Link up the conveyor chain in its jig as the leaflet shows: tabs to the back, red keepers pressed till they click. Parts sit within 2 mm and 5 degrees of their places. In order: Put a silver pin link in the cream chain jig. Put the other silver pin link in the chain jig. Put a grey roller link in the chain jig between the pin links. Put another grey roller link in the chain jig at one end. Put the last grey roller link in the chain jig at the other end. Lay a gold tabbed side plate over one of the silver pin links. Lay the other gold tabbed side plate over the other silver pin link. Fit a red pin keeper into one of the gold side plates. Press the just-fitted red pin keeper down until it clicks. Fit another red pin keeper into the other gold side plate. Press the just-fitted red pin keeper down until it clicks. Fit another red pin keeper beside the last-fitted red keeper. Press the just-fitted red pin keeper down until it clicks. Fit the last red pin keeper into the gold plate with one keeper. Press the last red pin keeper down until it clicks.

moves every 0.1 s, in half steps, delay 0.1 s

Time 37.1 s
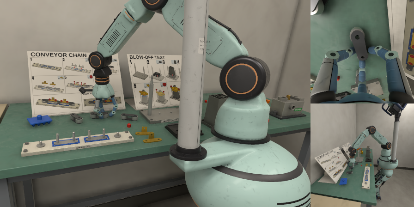C518 R450594488506599512544487589030t500478647i521512647m480511647e502473448

Rt500505500i496498500m505497500
Rt500499500i500499500m505497500
Rt500505498i493496497m507496497
Rt500514493i482490490m518490489
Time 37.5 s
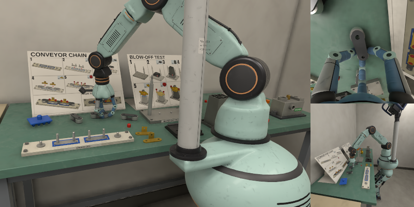C518 R450594488507599512544486589025t500480647i519511647m484509648e502473448

Rt500523488i473485482m526485481
Rt500523487i471484480m528484479
Ri472483481m527484480
Ri473483482
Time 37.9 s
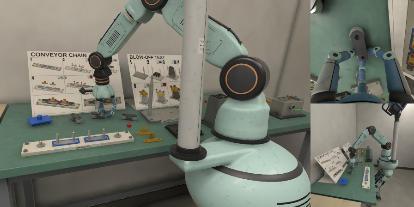C518 R450594488507599512544486589021t500482646i518511646m485508646e502473448

Rt500520490i476484485m524486484
Rt500522488i473483482m526485481
Rt500520489i476484484m524486483
R499500502t500518491i478485487m522488486
R499486502t500516492i481487489m519489488
R500468497
R498444476500498500500
R496424452499496502500t500519491i477486487m521488487
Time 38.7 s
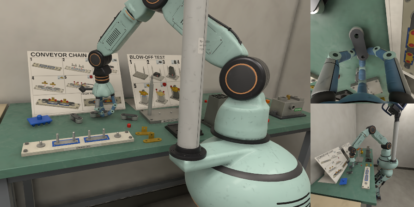C518 R450590487507599512544486589021t500481646i518510646m486508646e504469446

R496424422499496502500t500521489i475484484m523487484
R494438398496496502500t500523487i472483481m526485481
R493454387496494502500m525485482
R492464381496492502500
